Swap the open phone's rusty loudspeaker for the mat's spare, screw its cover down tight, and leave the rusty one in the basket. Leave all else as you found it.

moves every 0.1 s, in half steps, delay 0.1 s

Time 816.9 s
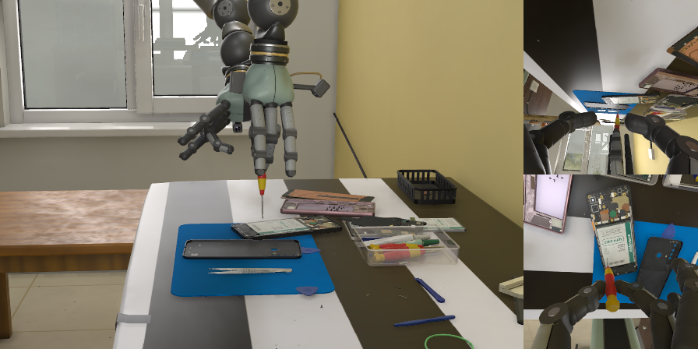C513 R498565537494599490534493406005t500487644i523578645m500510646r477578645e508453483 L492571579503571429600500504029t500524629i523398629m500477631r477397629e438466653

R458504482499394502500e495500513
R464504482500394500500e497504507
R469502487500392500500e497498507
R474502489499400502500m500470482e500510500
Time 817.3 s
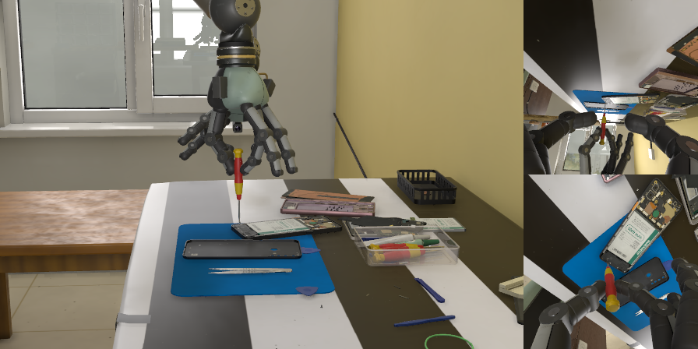C513 R489566533504599489595493470005t500487644i523578645m500510646r477578645e507452485 L492571579503571429600500504029t500524629i523398629m500477631r477397629e438466653

R484502491499436502500e502512496
R493500495500476500500e502512496
hold
hold
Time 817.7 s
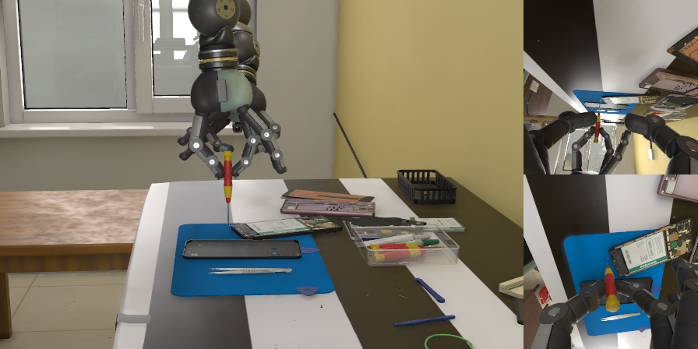C513 R487567532508599491599493509005t500487644i523578645m500510646r477578645e508454484 L492571579503571429600500504029t500524629i523398629m500477631r477397629e438466653

hold
R500502500
R502506501
hold
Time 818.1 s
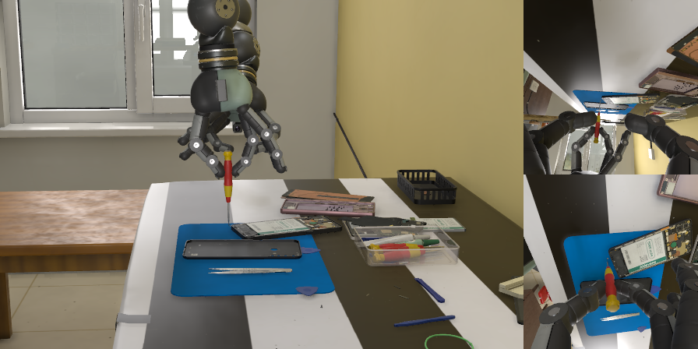C513 R487567533508599491599493508005t500487644i523578645m500510646r477578645e508455485 L492571579503571429600500504029t500524629i523398629m500477631r477397629e438466653

hold
hold
R501498498
hold
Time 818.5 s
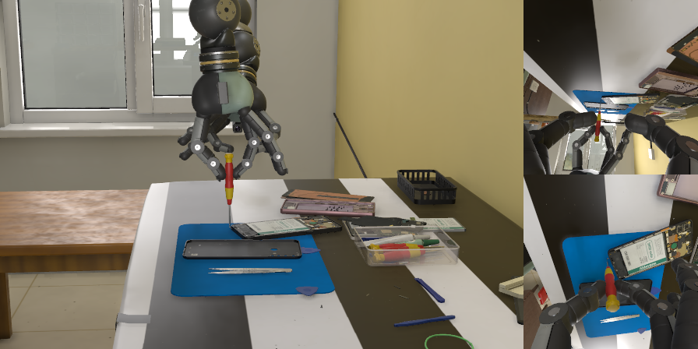C513 R487568533508599491599493508005t500487644i523578645m500510646r477578645e508455485 L492571579503571429600500504029t500524629i523398629m500477631r477397629e438466653

R501498498
R501498498
R500496500
R500496500
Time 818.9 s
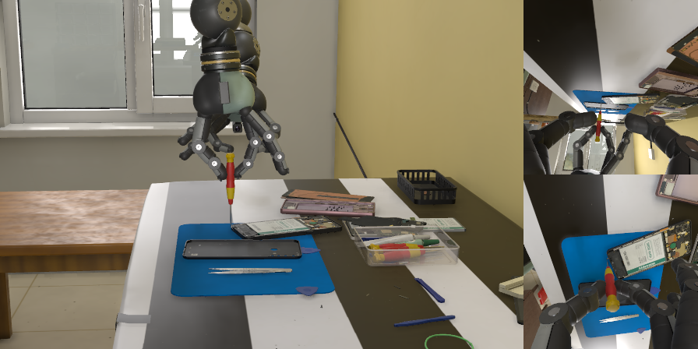C513 R488568533508599491599493508005t500487644i523578645m500510646r477578645e508455484 L492571579503571429600500504029t500524629i523398629m500477631r477397629e438466653

hold
hold
R499494497
R498492499
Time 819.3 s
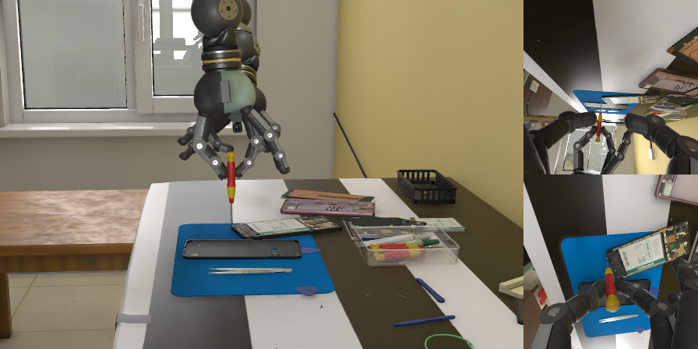C513 R488567533508599491599493508005t500487644i523578645m500510646r477578645e508454485 L492571579503571429600500504029t500524629i523398629m500477631r477397629e438466653

R505492504500498500500
R509494510500496500500
R512496512500494500500
R512498512500494500500
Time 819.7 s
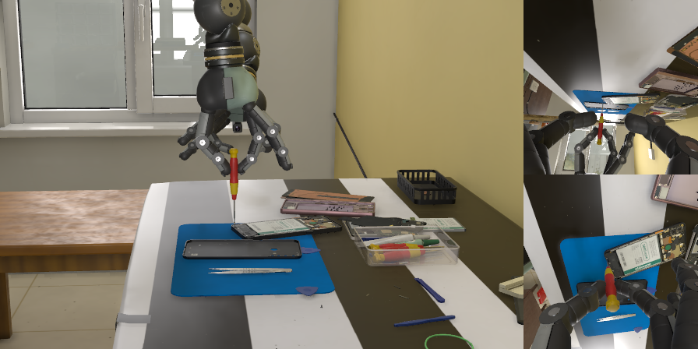C513 R489566534508599491599493509005t500487644i523578645m500510646r477578645e508453485 L492571579503571429600500504029t500524629i523398629m500477631r477397629e438466653

R508498508
hold
hold
hold
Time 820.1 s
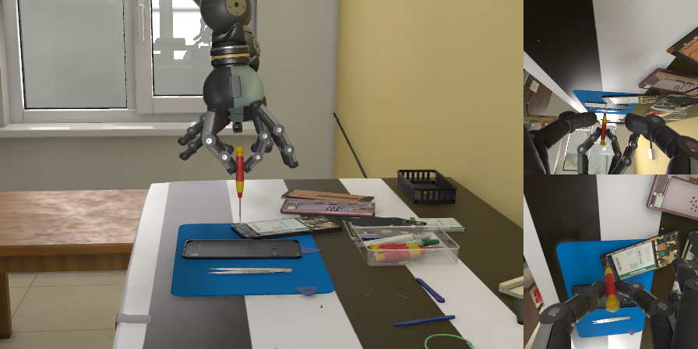C513 R491566536508599491599493512005t500487644i523578645m500510646r477578645e507453486 L492571579503571429600500504029t500524629i523398629m500477631r477397629e438466653

R497500497
R497502497
hold
hold
hold
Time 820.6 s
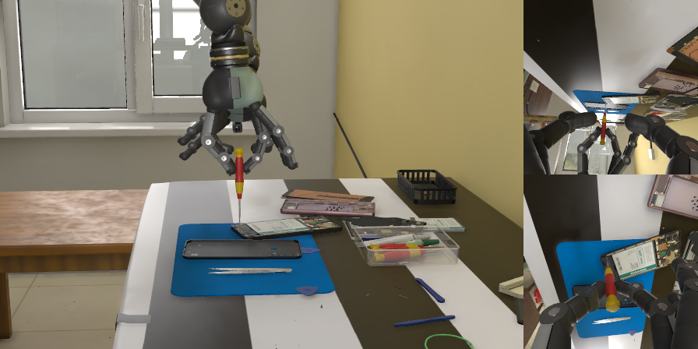C513 R491566536508599491599493512005t500487644i523578645m500510646r477578645e507453486 L492571579503571429600500504029t500524629i523398629m500477631r477397629e438466653

R498500499
hold
hold
R498498499
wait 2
R498500499
R498502499
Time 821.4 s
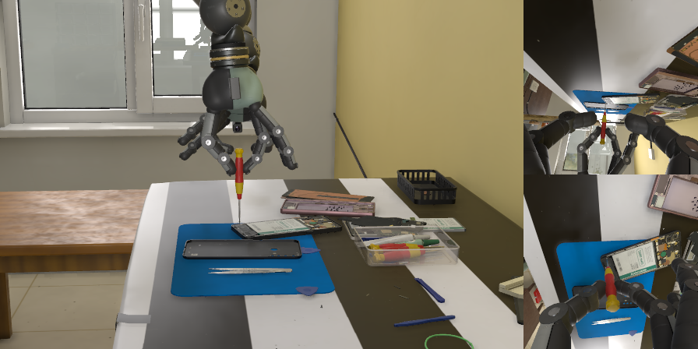C513 R491567536508599491599493512005t500487644i523578645m500510646r477578645e507454486 L492571579503571429600500504029t500524629i523398629m500477631r477397629e438466653

hold
R499502497
R499502497
R499504497
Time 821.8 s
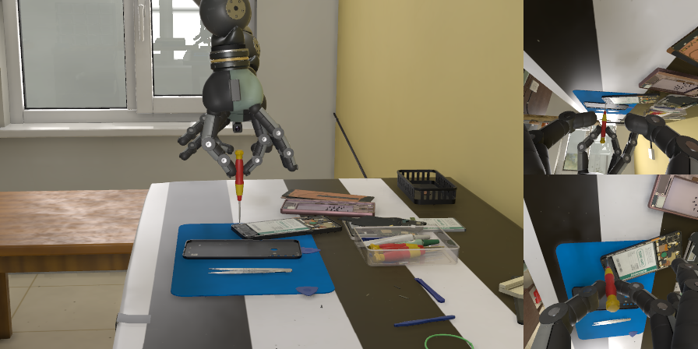C513 R491567536508599491599493512005t500487644i523578645m500510646r477578645e507454486 L492571579503571429600500504029t500524629i523398629m500477631r477397629e438466653

hold
R496500498
R496498498
R499496497
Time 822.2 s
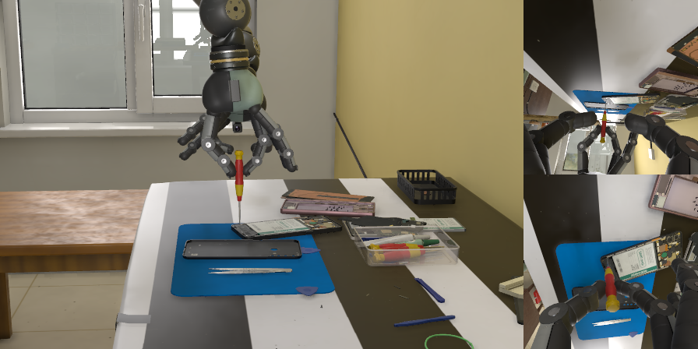C513 R491567537508599491599493512005t500487644i523578645m500510646r477578645e507454486 L492571579503571429600500504029t500524629i523398629m500477631r477397629e438466653

R499492497
R499488497
R498490499t500519491m500471483
hold
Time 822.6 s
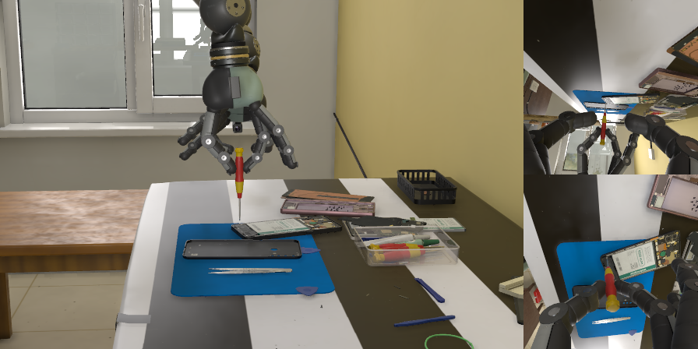C513 R491566536508599491599493512005t500487644i523578645m500510646r477578645e507453486 L492571579503571429600500504029t500524629i523398629m500477631r477397629e438466653

hold
hold
R497504497
R497510497
R499512497
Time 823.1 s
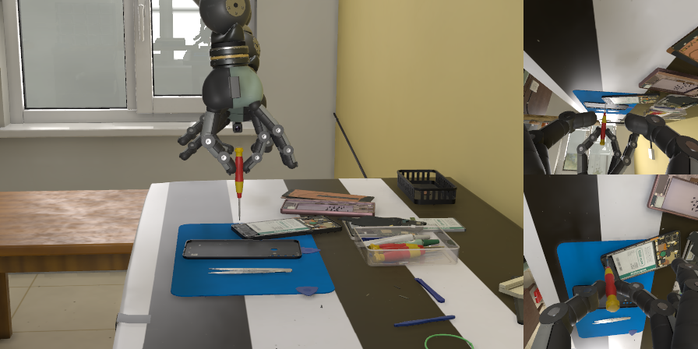C513 R491566536508599491599493512005t500487644i523578645m500511646r477578645e507453486 L492571579503571429600500504029t500524629i523398629m500477631r477397629e438466653

R499508497
R499504497
hold
R499504497
hold
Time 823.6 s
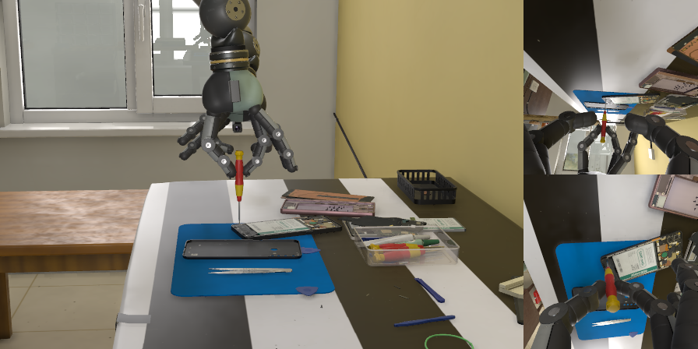C513 R491568536508599491599493512005t500487644i523578645m500511646r477578645e507454486 L492571579503571429600500504029t500524629i523398629m500477631r477397629e438466653

R499504497500508500500
R498504499500548500500
R496504498501590498500
R496504498501610498500
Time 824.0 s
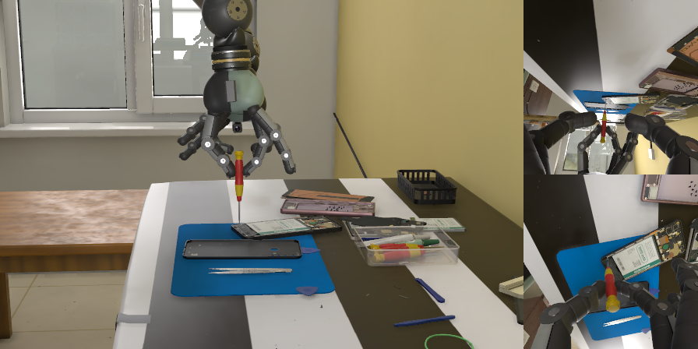C513 R491568537506599490599493488005t500487644i523578645m500511646r477578645e507456486 L492571579503571429600500504029t500524629i523398629m500477631r477397629e438466653

R499504497501616498500
R499504497500618500500e505520483
R498504499502618501500e507512483
R498504499501616498500e508510477
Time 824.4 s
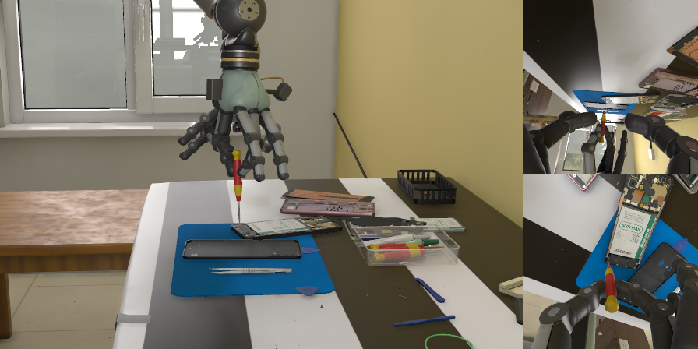C513 R490568537495599489546493412005t500487644i523578645m500510645r477578645e509462481 L492571578503571429600500504029t500524629i523398629m500477631r477397629e438466653

R497504497501616498500
R499504497501616498500e510514467
R500504496502616501500e510512465
R499504497502616501500
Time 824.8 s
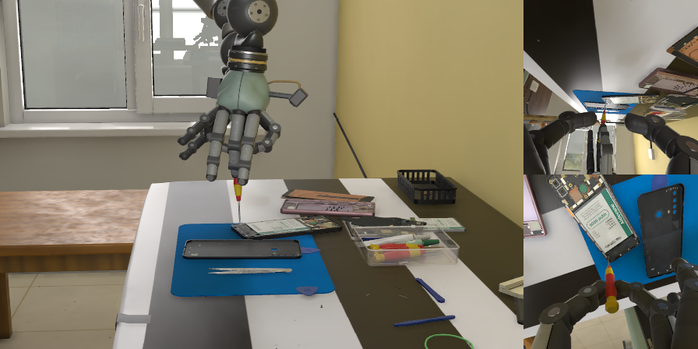C513 R490567537489599496473493404005t500487644i523578645m500510645r477578645e511464476 L492571578503571429600500504029t500524629i523398629m500477631r477397629e438466653

R499504497501616498500
R500504496501616498500
R498504495500616500500
R498504495500616500500
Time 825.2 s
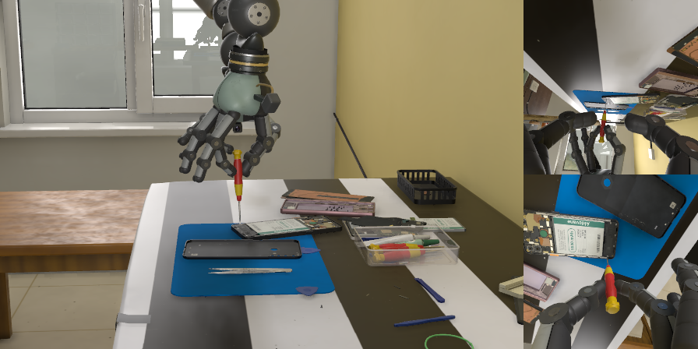C513 R491567537490599506410493457005t500487644i523578645m500510645r477578645e512471467 L492571579503571429600500504029t500524629i523398629m500477631r477397629e438466653

R497504497501616498500
R497504497501612498500e499514487
R497504497502612501500e501498498
R497504497502610501500
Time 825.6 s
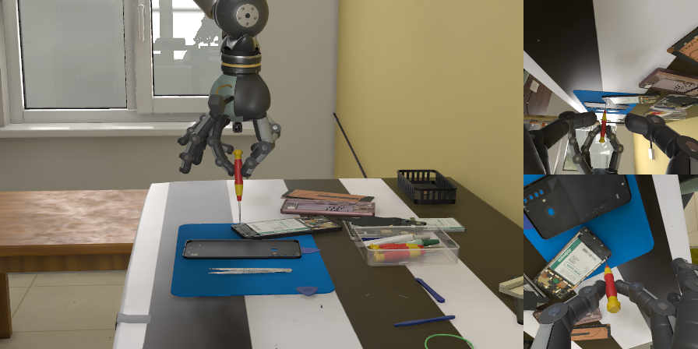C513 R491567537498599512408493540005t500487644i523578645m500510646r477578645e512477462 L492571578503571429600500504029t500524629i523398629m500477631r477397629e438466653

R497504497500606500500e494518508
R497504497500606500500e497500523
R497504497501606498500e498480534
R497504497501608498500e499464543
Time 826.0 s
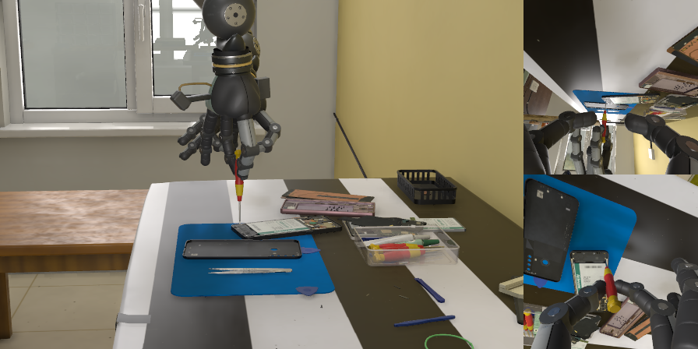C513 R491568537506599510464493593005t500487644i523578645m500511646r477578645e511478464 L492571578503571429600500504029t500524629i523398629m500477631r477397629e438466653

R499504497501606498500e497462547
R499502497500590500500e495476537
R497496497502550501500
R499492497502498501500
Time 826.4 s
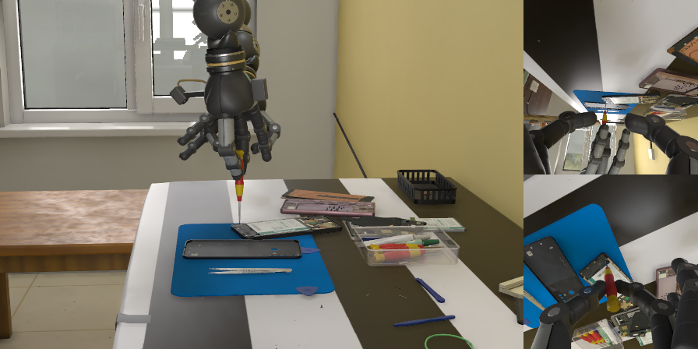C513 R491567537511599503531493595005t500487644i523578645m500511646r477578645e511471472 L492571579503571429600500504029t500524629i523398629m500477631r477397629e438466653

R499490497500440500500
R499492497500400500500
R499496497500386500500
R500498500500386500500
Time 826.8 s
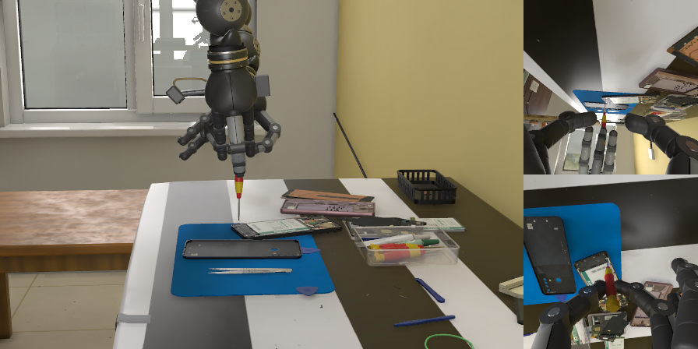C513 R491566537508599509482493598005t500487644i523578645m500511646r477578645e512468469 L492571578503571429600500504029t500524629i523398629m500477631r477397629e438466653

R498498499499384502500
R500498500499386502500e503468499
R500498500500384500500
R498498499500384500500
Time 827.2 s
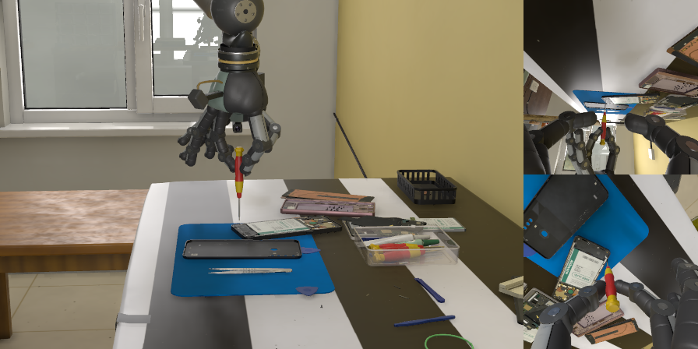C513 R491566537499599512414493550005t500487644i523578645m500511646r477578645e513462466 L492571579503571429600500504029t500524629i523398629m500477631r477397629e438466653

R499498497500386500500e495466522
R498498499499386502500
R498498499499384502500
R498498499500386500500
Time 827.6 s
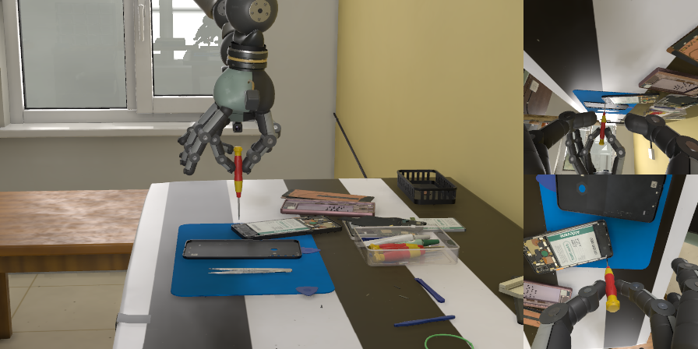C513 R490566537489599505410492457005t500487644i523578645m500510646r477578645e512452473 L492571579503571429600500504029t500524629i523398629m500477631r477397629e438466653

R499498497500386500500e483478545
R496498498500384500500e486498538
R496498498500384500500e489514530
R496498498500384500500e491520527
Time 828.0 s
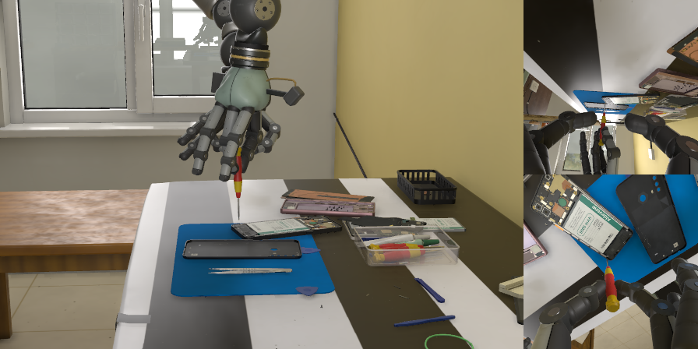C513 R490566537488599497463493407005t500487644i523578645m500510646r477578645e510450479 L492571579503571429600500504029t500524629i523398629m500477631r477397629e438466653

R497500497500386500500e492518523
R499498497500386500500e491516522
R499498497498384499500e493508521
R497498497498384499500t500520490m500472484e491502522
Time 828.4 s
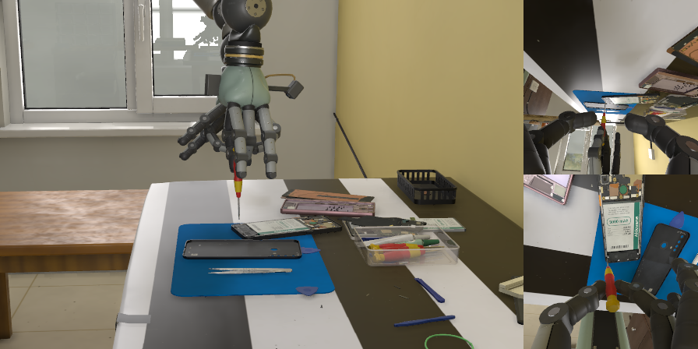C513 R491566537495599490547493412005t500487644i523578645m500510646r477578645e508453484 L492571579503571429600500504029t500524629i523398629m500477631r477397629e438466653

R496498498500386500500e494496515
R499498497499384502500e496492509
R499498497499386502500e499498502
R499498497500404500500
